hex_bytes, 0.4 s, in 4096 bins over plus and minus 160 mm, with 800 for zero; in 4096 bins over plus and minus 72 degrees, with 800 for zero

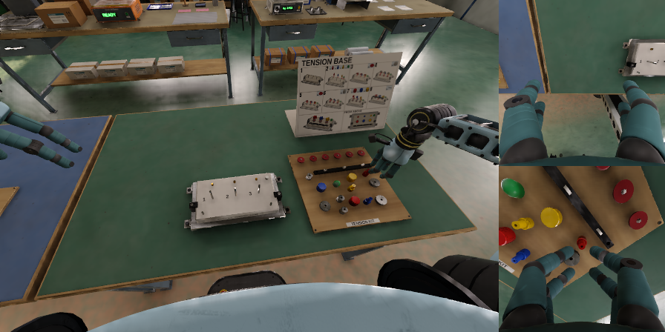R 450 517 354, 0 100 0, 51 0 86, 21, tips 19 -19 131, 19 19 131, -19 19 131, -19 -19 131. L -401 259 203, 0 100 0, 99 0 13, 112, tips 19 66 131, 19 -66 131, -19 -66 131, -19 66 131. Base. Camera 570, 0 81 58, 100 0 0

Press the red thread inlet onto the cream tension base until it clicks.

7FD8018F1800800800D02800800800800800800800800800800800800800800800800800800000800800800800800800800800800800800800800800800
